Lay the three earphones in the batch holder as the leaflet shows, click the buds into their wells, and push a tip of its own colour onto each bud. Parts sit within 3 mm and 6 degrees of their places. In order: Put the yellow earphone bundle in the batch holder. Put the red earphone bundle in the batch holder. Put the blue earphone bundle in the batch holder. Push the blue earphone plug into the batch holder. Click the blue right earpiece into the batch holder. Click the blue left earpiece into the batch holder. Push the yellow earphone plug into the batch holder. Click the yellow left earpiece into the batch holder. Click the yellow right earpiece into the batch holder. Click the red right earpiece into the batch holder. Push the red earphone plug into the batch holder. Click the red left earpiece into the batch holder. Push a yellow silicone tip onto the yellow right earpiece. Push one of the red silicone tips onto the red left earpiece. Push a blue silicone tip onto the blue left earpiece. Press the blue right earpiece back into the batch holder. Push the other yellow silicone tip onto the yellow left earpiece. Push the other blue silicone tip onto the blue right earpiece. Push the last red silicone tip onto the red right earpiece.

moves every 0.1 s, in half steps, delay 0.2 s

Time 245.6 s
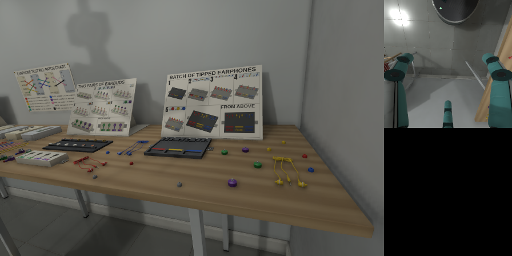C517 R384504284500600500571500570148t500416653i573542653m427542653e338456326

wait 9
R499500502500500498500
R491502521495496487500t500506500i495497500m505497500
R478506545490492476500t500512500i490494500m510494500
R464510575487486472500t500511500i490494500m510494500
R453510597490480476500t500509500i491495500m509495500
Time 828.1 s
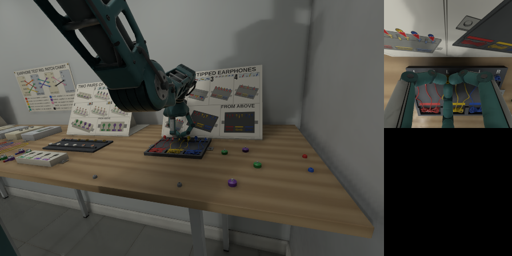C517 R481558411502600503566501425007t500488636i510506636m490506635e474503333

Rm503496497
Rm503496497
R500506500m503496497
Rm503496498
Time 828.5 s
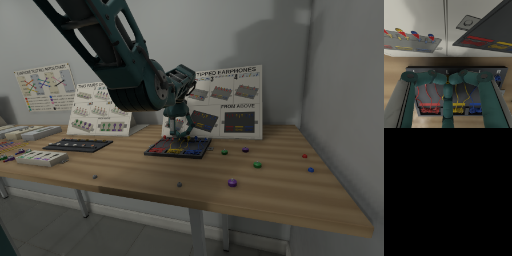C517 R481558411502600504566502425007t500488636i510506636m490506635e474503333

Rm503496498
Rm503496498
Rm503496498
Rm503496498
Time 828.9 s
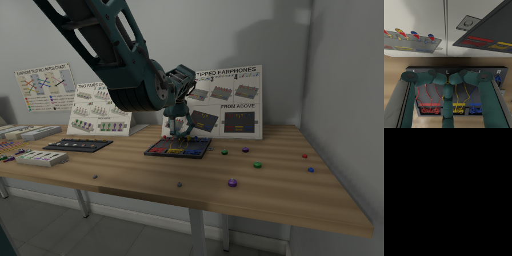C517 R481558411502600504566502425007t500488636i510506636m490506635e474503333

R501500498m503496498
R501496498m503496498
R502500500m503496497
R502504501m504496497
R502506500m504496497
Rm503496497
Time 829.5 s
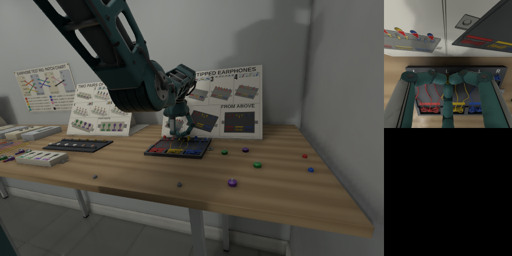C517 R482558411502600503567501425007t500488636i510506636m490506636e474503332

Rm503496497
Rm503496497
R500506500m503496497
Rm503496497
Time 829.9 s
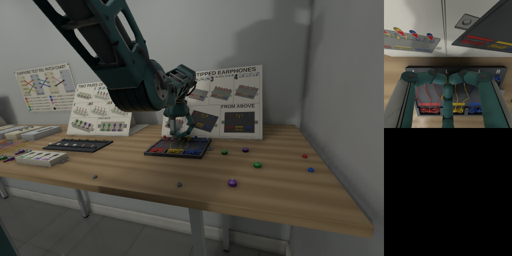C517 R482558411502600504567502425007t500488636i510506636m490506635e474503332

Rm503496498
Rm503496498
Rm503496498
R502500500m503496498
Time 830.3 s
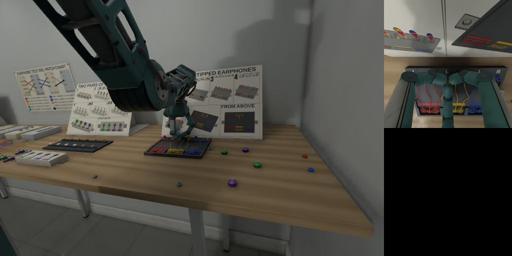C517 R482559411502600504566502425007t500488636i510505636m490506635e474503332

R504496501m503496498
R504500501m504496497
R502504501m504496497
R500506500m503496497
